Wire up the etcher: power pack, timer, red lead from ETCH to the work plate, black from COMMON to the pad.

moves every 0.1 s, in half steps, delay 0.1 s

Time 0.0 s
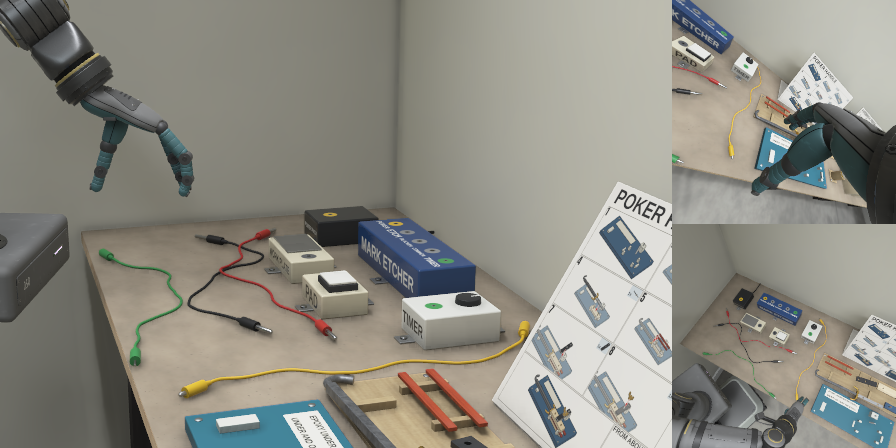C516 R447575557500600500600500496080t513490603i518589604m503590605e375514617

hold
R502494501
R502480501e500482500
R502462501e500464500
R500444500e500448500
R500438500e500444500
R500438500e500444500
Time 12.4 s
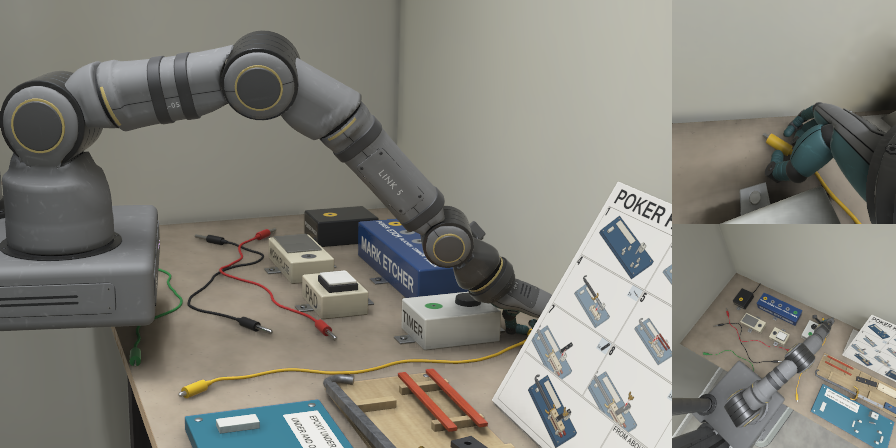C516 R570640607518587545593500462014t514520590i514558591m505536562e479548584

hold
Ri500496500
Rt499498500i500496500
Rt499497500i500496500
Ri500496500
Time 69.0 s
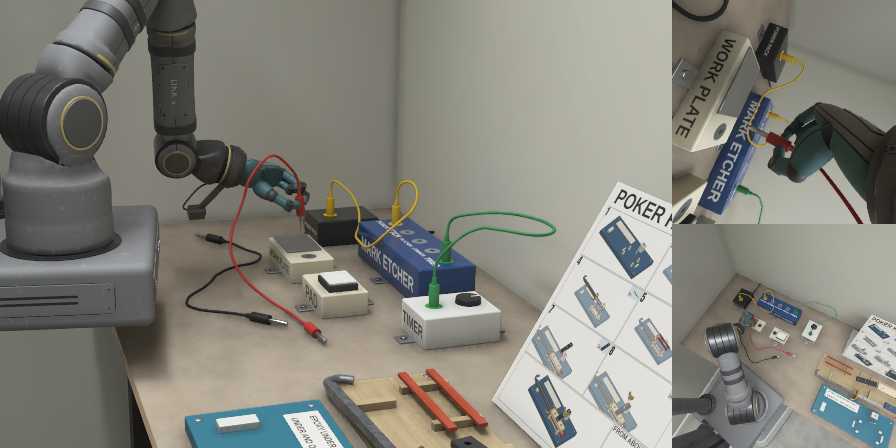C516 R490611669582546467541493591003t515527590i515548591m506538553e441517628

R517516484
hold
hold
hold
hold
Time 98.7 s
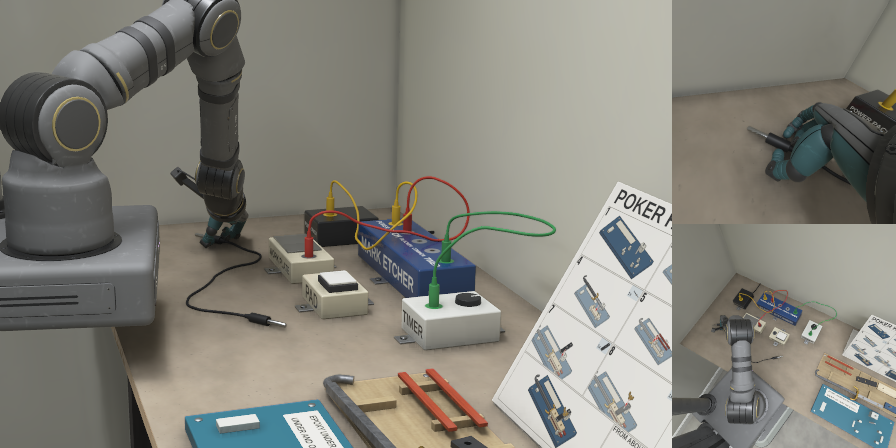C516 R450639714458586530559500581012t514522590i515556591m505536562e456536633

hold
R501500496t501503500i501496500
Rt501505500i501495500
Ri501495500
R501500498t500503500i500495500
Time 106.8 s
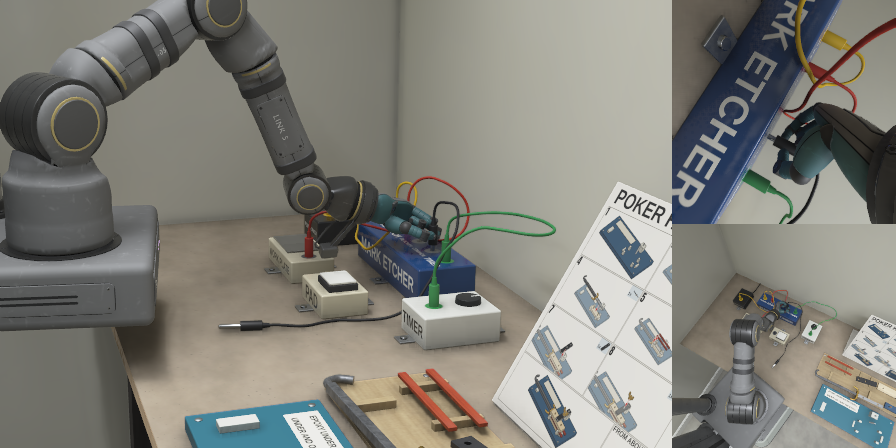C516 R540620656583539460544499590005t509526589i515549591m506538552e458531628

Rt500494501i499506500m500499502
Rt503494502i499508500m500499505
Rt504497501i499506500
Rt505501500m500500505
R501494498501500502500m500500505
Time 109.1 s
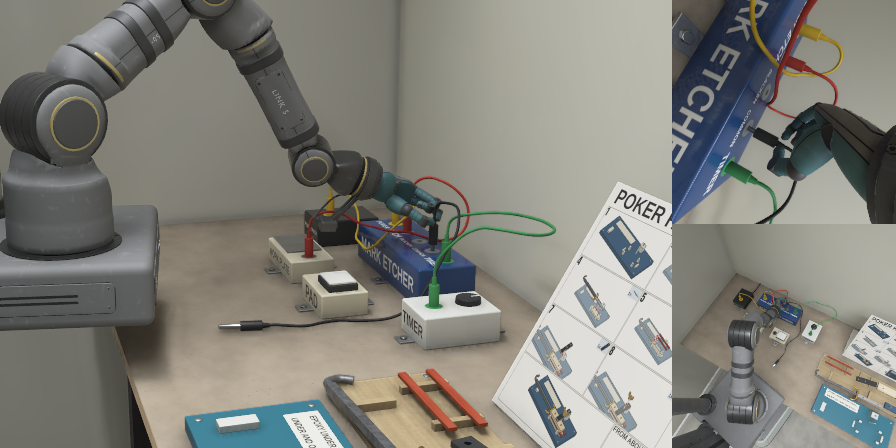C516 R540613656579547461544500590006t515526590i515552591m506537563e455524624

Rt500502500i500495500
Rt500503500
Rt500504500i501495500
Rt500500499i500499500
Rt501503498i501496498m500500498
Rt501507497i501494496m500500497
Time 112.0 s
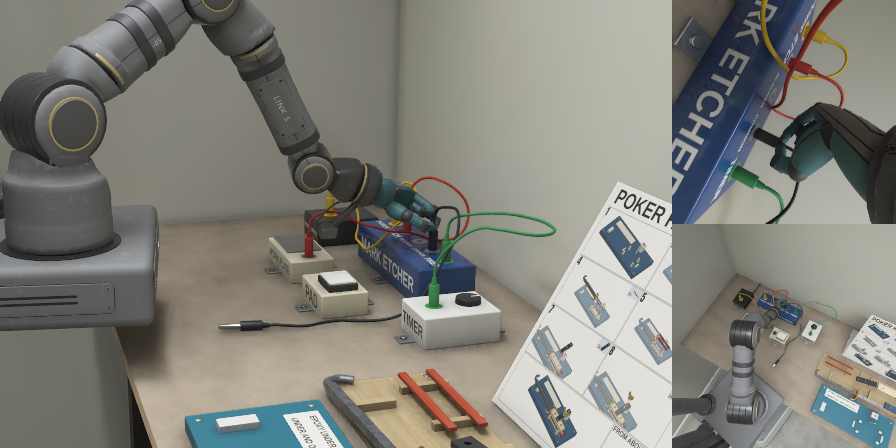C516 R540615656580547462543499590000t514530590i516544591m506538553e457526625

Rt502511495i502490495
Ri502489494
R501514498
R502516499t502512494
R501518496
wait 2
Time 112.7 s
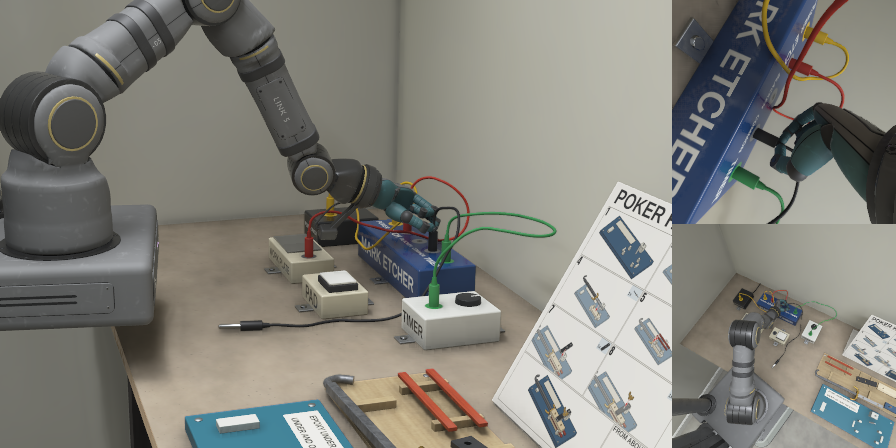C516 R540616656580546462543499590000t514529590i516544591m506538553e457526625

hold
R502508499t502509495i502492495m500499501
R501502498t500499499i499504499m500499504
R502498499t500487501i498518501m500499505
R501494498t498485501i497521501m500499505
R492474498t499483500i498520500m499500505
R478452496501500502500t500491499i499510499m499500505
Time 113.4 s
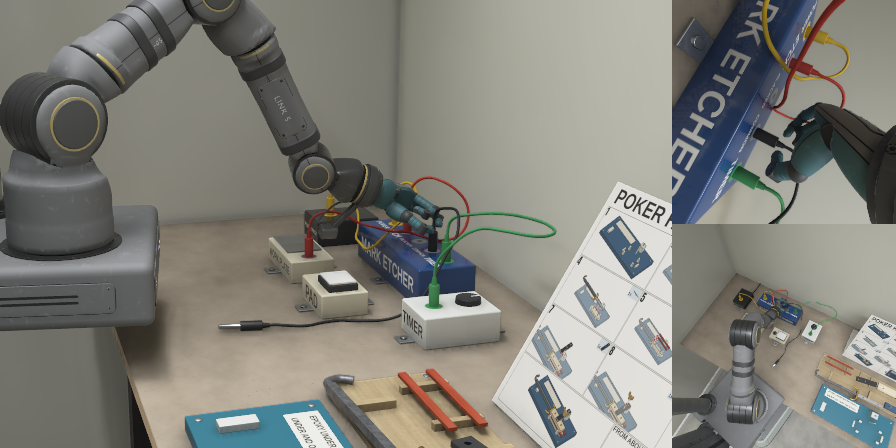C516 R540615656580547462543500590018t513518591i514561592m506536558e457526625

R464428497501498511500
R452414494502496523500t500499500m500500502
R447414488503492538500
R443424481504490547500
R437440471506488555500
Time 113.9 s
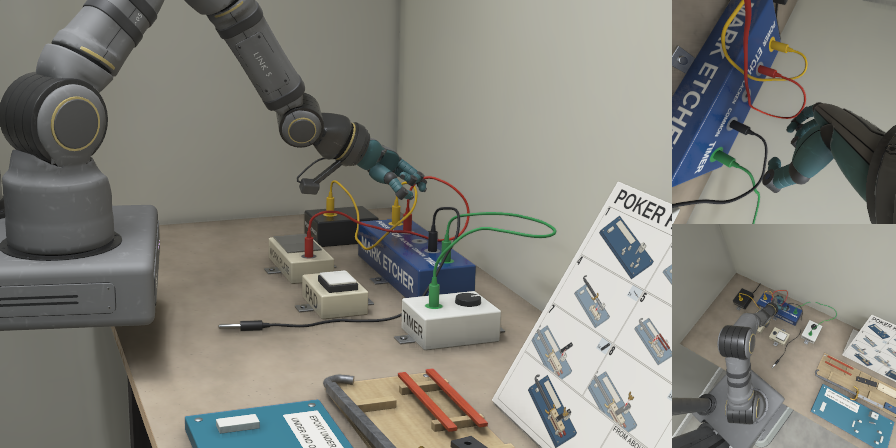C516 R531601655573558464540505591028t513512590i513568591m505537562e448513618

R432456459508488558500
R424474443510486565500
R420492427511486567500e461470444
R418514412512488571500
R418532404514488574500
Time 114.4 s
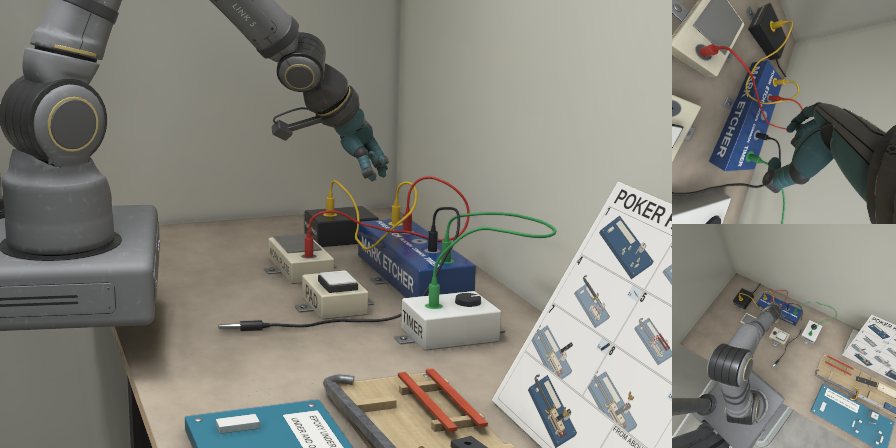C516 R515595645545585475527514595028t513512590i513568591m505537562e436502604

R419550400516488574500
R421560399518486573500
R424570402518484573500
R429578407518482573500
R433586414516478572500
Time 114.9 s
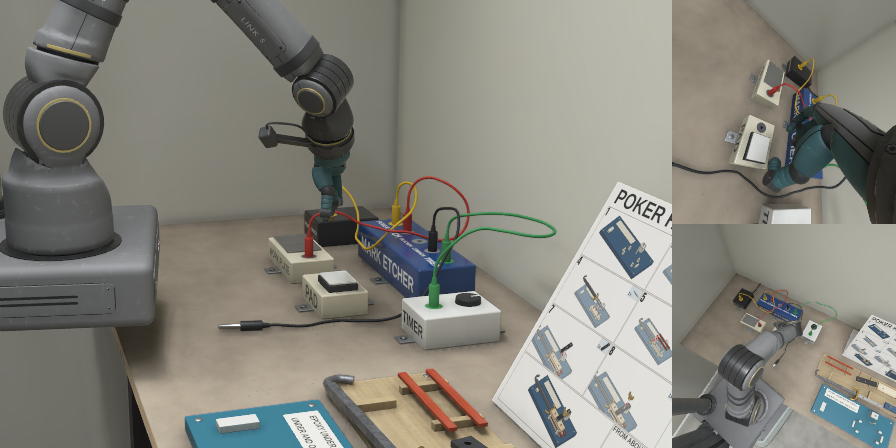C516 R497606626499599488510512599028t513512590i513568591m505537562e440502599

R437592424516478572500
R444592438513478568500
R450588454511480559500
R462576470508484541500
R472564482504490526500
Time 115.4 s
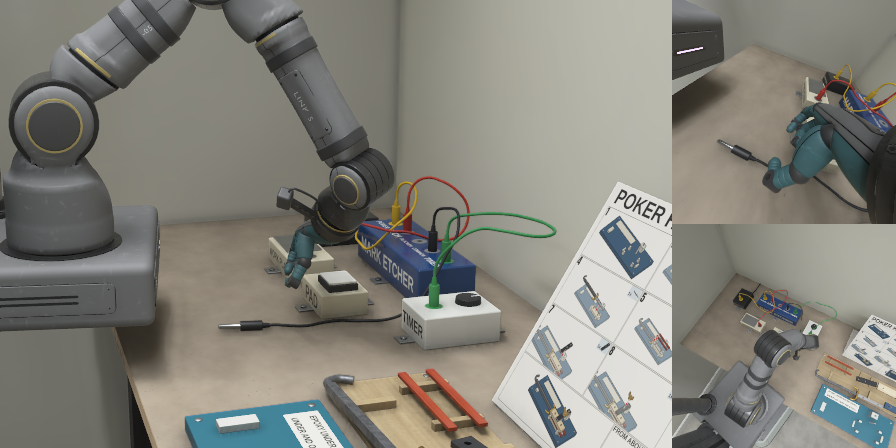C516 R484624613455589494491502600028t513512590i513568591m505537562e463518599

R484540492
R491520496
hold
hold
hold
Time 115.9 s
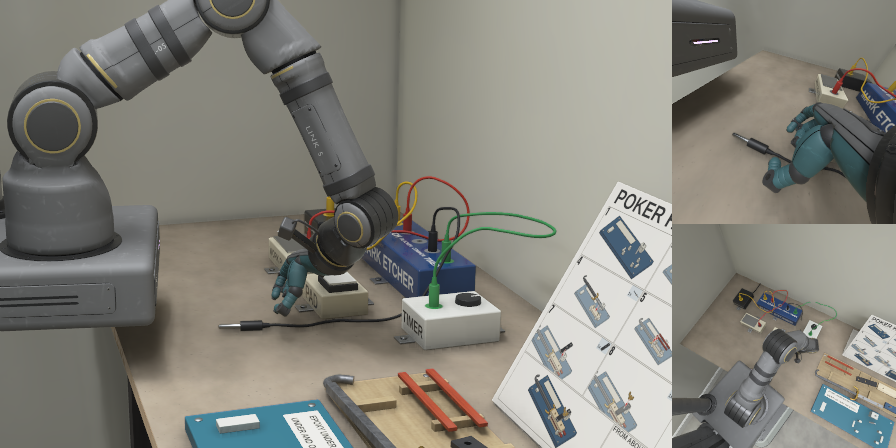C516 R480631612448585494488500599028t513512590i513568591m505537562e470527598

R485506500501498498500t500503500i500497500
R471514501t501505500i501495500e497498510
R461526500501496498500
R463534499501496498500i501495500
R476536498t500502500i500495500
R486532498500498500500
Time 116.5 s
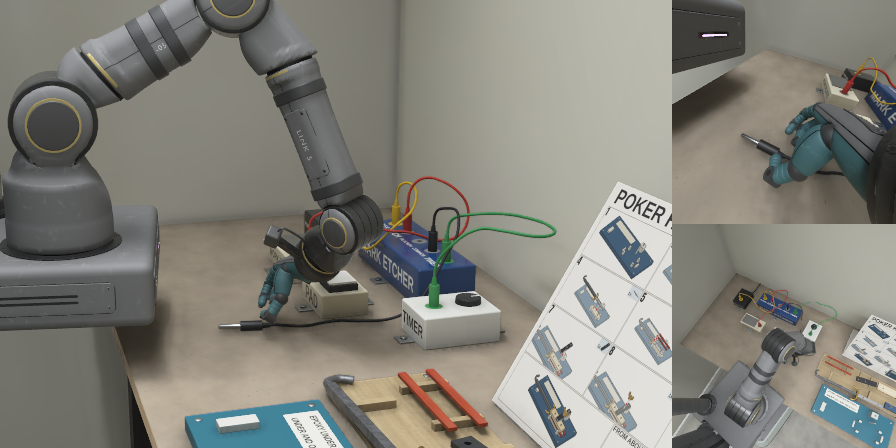C516 R475635612449586493486500599021t514516590i514563591m505537562e470527600

R496524499t500498500i500499500
R498516499t500502499i501496499m500500499
Rt500503500i500499500m501500500
Rt500502500i500498500m501500500
Rt501506499i501494499m500500498
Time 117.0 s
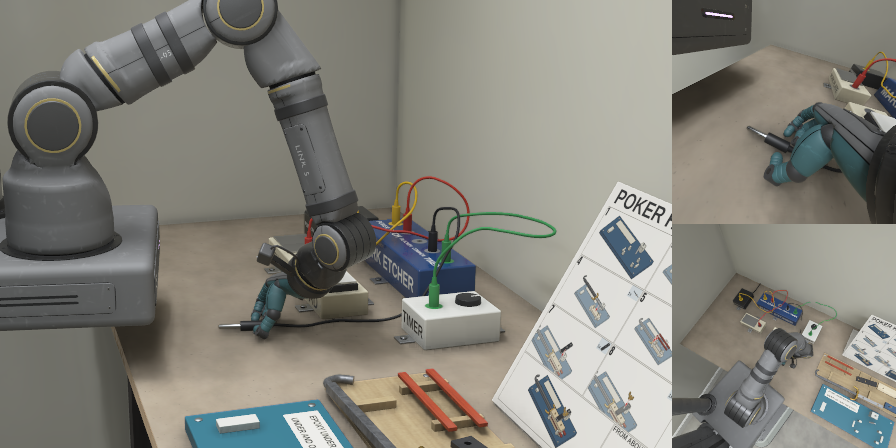C516 R473639612449586492485500599017t514517590i514558591m505537562e472530600

Rt501510497i502491496m500500497
Rt500501501i499502501m499500501
Rt500497501i499506502
Rm500500502
Rt500501501i500497501
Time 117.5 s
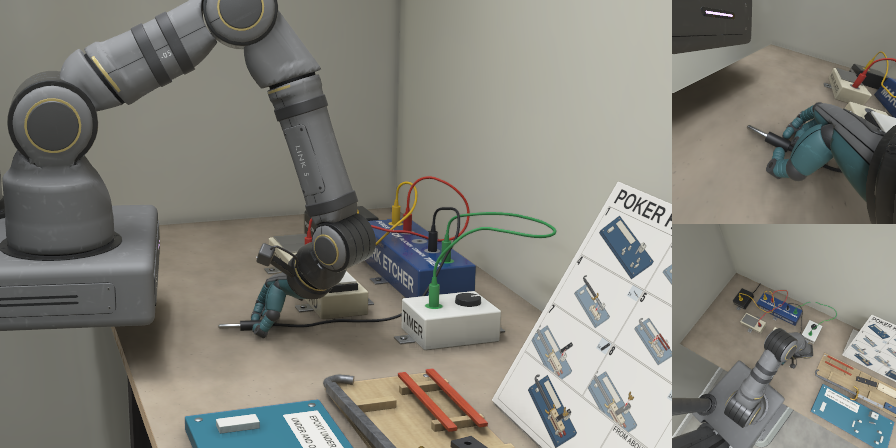C516 R473640612449586492485500599010t514523590i515556591m505536562e472530600

R501500496t500504500
hold
R501502496t501504500i501495500
Rt500503500i500495500
Ri501495500
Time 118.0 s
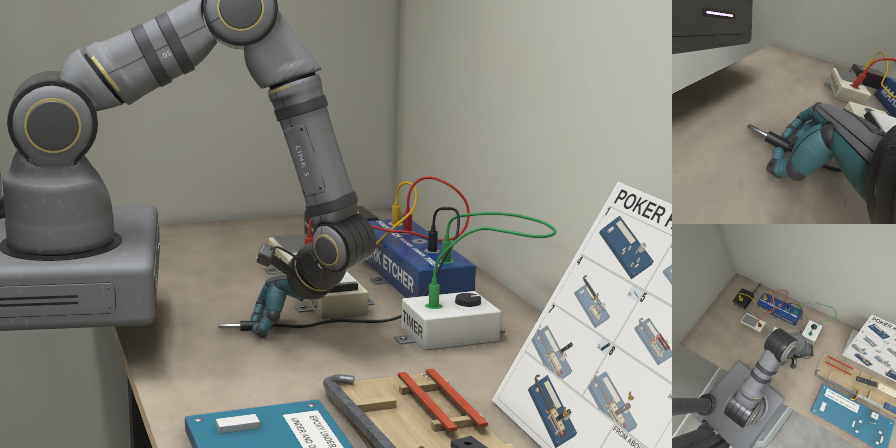C516 R474640611449586492485500599007t514525590i515552592m505537562e472531599

Rt499498500i500499500
Rt500505497i501494496m500500499
Rt501512493i502488492m500500497
Rt502517491i503485490
Rt501511495i501490494m500500497
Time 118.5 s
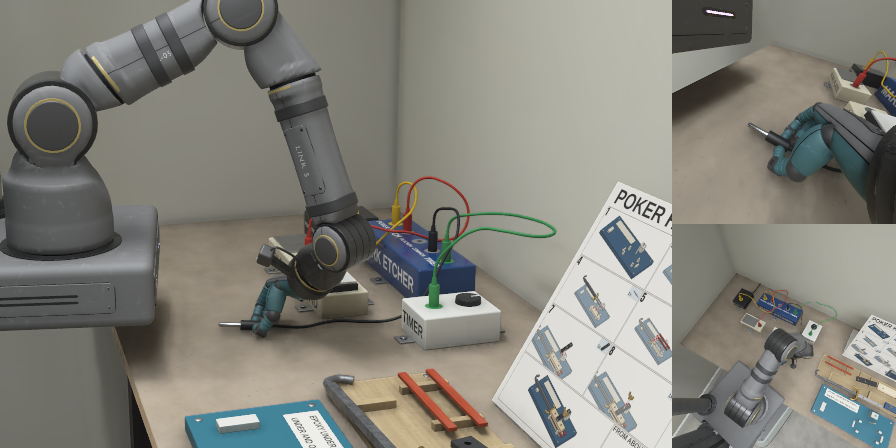C516 R474640611449586492485500599004t515526590i516548591m505537561e472531599

R502496501t502511496i499489495m500500497
R507480504t502507498i500492497
R514458508497502495500t502506498i501493497m500500497
R524446512488512482500
R530448518478522467500m500500498
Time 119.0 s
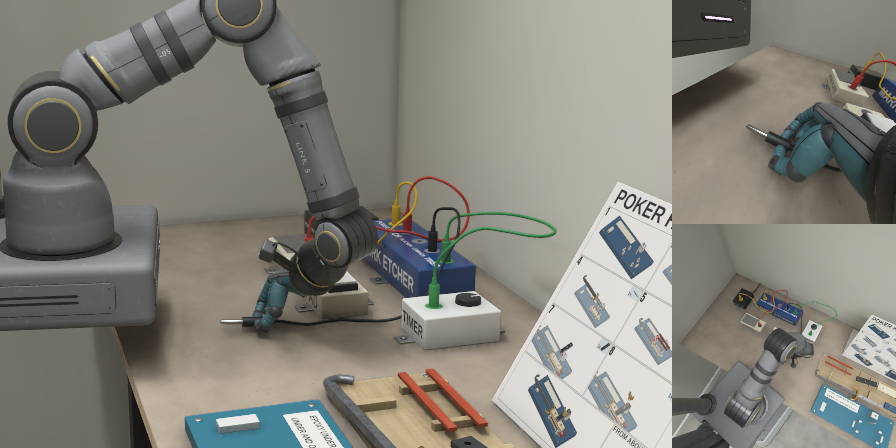C516 R475637612450586492485501599002t515527590i515548592m506537557e471529600

R534456521466530456500m500500498
R533462523460532448500t501508497i502492495
R535464526456530445500m500501498
R536464530457528441500t501507497
R541460540458522439500
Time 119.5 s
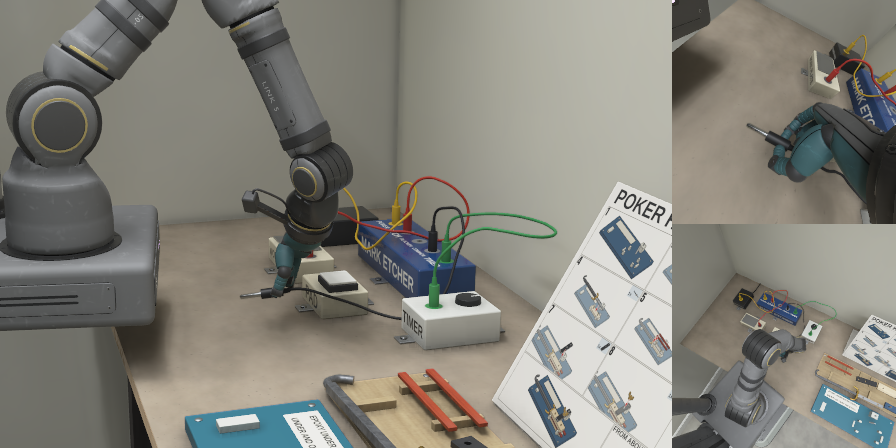C516 R482629616474594478508524597003t515527590i516548592m506537553e455512603

R548456548461516436500
R551454557471508430500t501508497
R548456560480504427500t501510496i501490494
R538464553488504427500t502511495i502488493
R530470545492504430500t502513494i502487492
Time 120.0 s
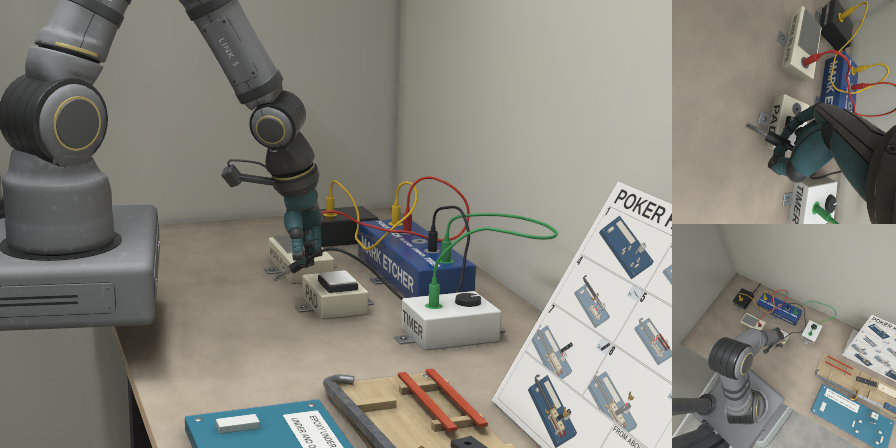C516 R492620625513589456534538586003t515527590i516548592m506538553e437504609

R521476537493506432500t502515493i503486491
R518480534495508433500t502514493
R515482531495512433500t501511495i502489493e492524556
R513484530497514433500t502509496i502491495
R510486532496514435500t502511495i502489493
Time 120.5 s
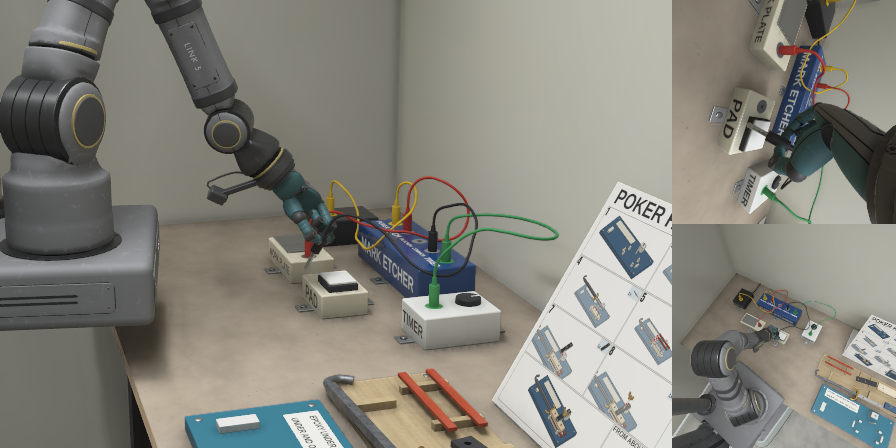C516 R498614633551570450553521582002t515528590i516548591m506538553e431505617

R508488531497514439500t502513494i500487492
R507496535498510452500t503514492i502486490
R505504536498508468500t502514493i503486491
R505508528t501509496i502490494
Rt500506498i501493496
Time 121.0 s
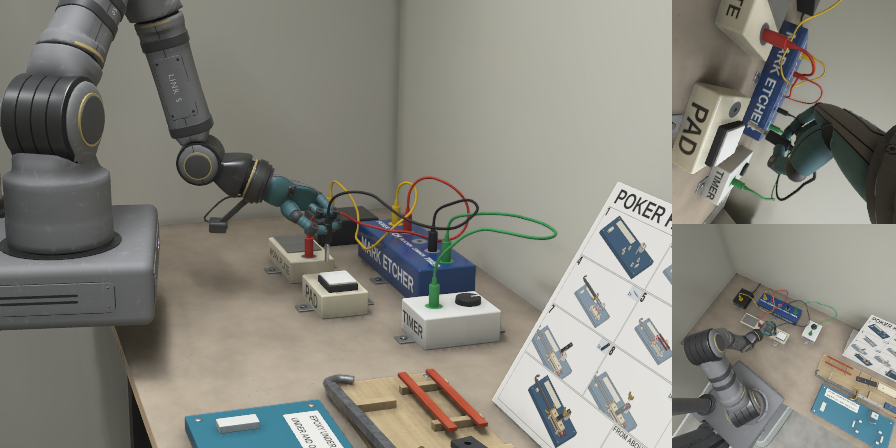C516 R501612640568545443564499577002t516528589i515548591m506538553e430515632

hold
hold
hold
R501510498491500502500
R501520498485500502500
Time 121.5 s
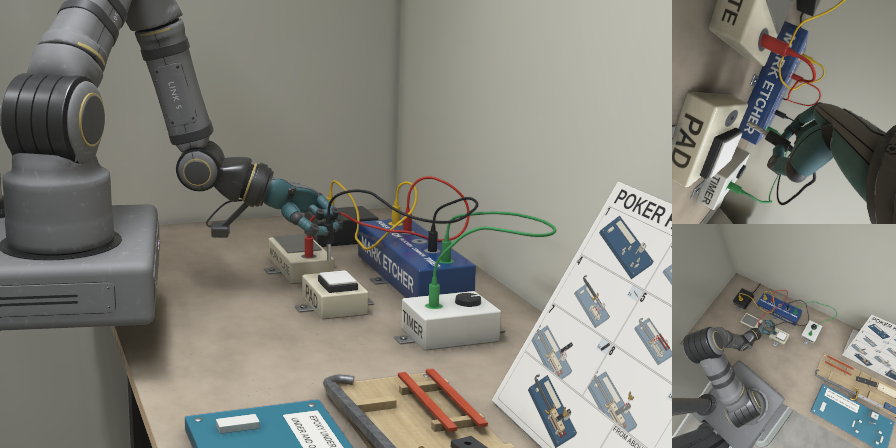C516 R501613642569544442565498576003t516527590i515548591m506538553e430517634

R501526498485500502500
R502524499
R502522499
R502520499
R501518498
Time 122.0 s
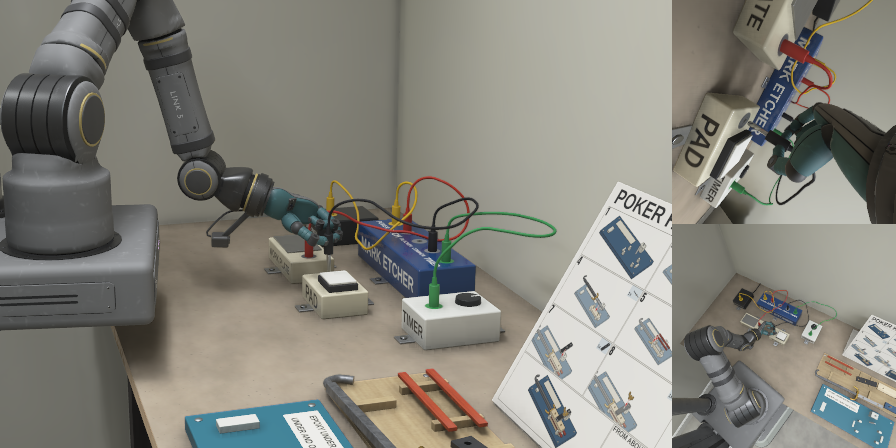C516 R501617642568540439565505576003t516527590i515548591m506538553e430520637

R501516498
R501512498
hold
hold
hold
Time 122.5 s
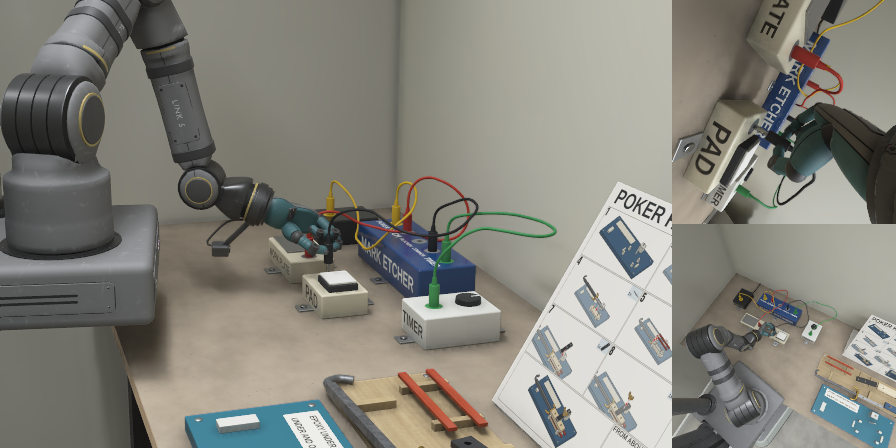C516 R501620642568540439565505576003t515527590i515548591m506538553e431523639

R501506498
R501514498t501508497i502492496
R502522499i502492495
R503524497t501510496i502490494
R503526497t502512494i502488492
R501526496t502514493i502487491
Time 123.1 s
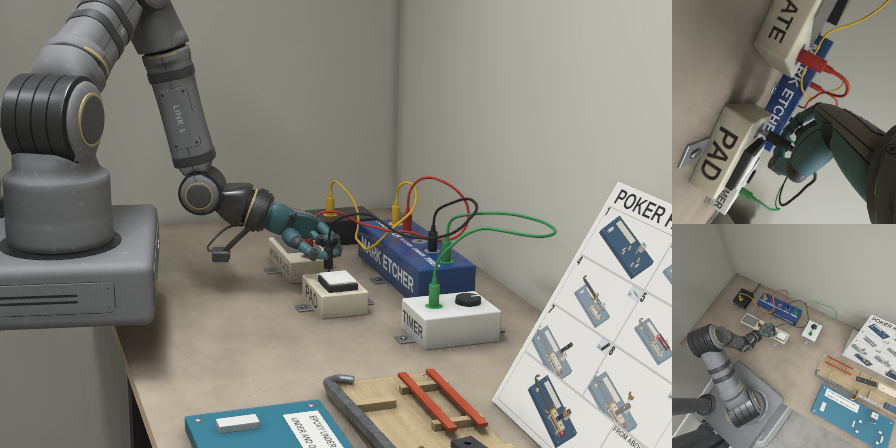C516 R501623642568540439565504576003t515527590i516548591m506538553e432525641

R501526498t504516492i503485490
R501526498t504517491i504484490
R501522498t504518491i504483489
R501520498498498501500t504518490
hold
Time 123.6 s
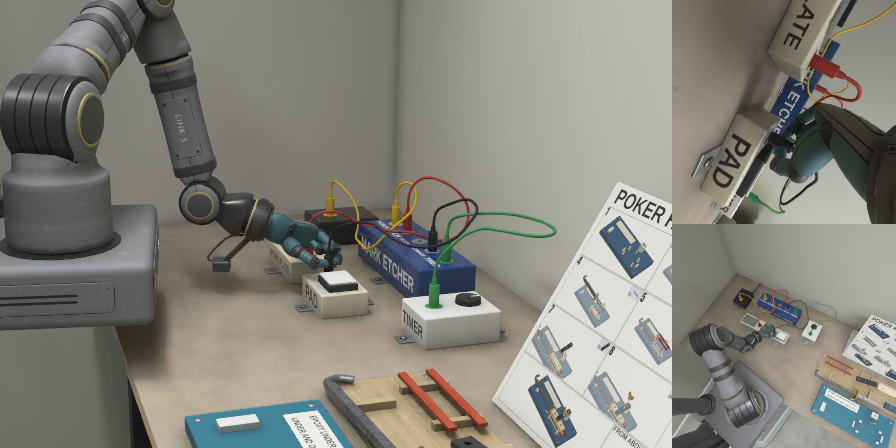C516 R501626642568540439565504576002t513528589i516547591m506538553e433529642

hold
hold
R501506498t503509496i502491495
R501500498t501500500i500499500
R502498499t500499500i500501500
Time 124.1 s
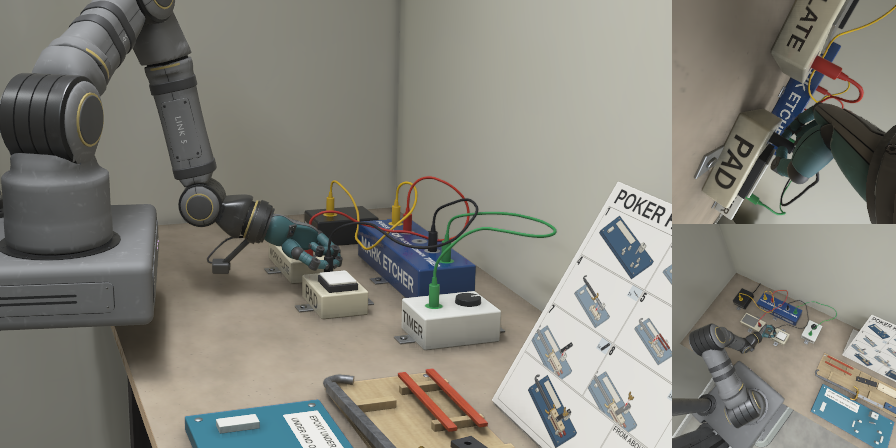C516 R501627642569540439565504576003t512528589i516548591m506538553e433529643

R500496500t500498500
R492490508t500498500i500501499
R479476515500502500500t500497500i500502500
R471448517507506504500t500491500i498511500m500499504
R467418514516510510500t500487501i498515500m500500505
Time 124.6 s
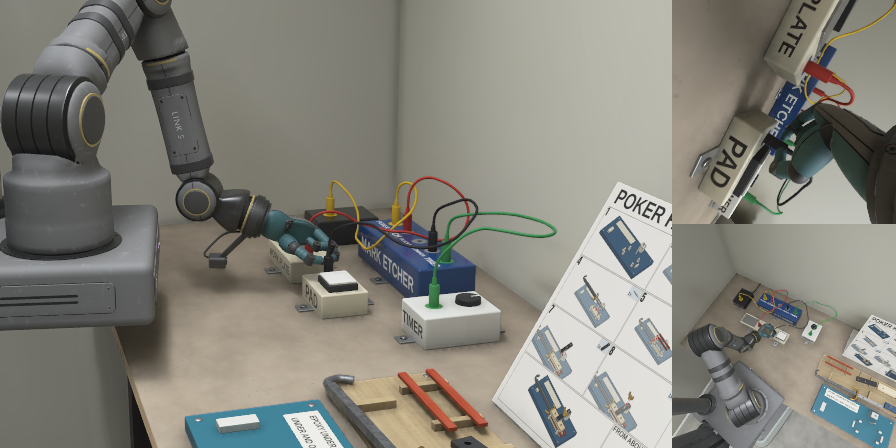C516 R499624644568540439565505576008t512524589i515551591m506538553e432527642

R463398513530518520500t501488502i498516500m500500506
R457392516540522527500t500492501m500500505
R445392519543518532500t500496500m500499504
R436396525539510533500t500498500m500499503
R433406526533498531500i500501500
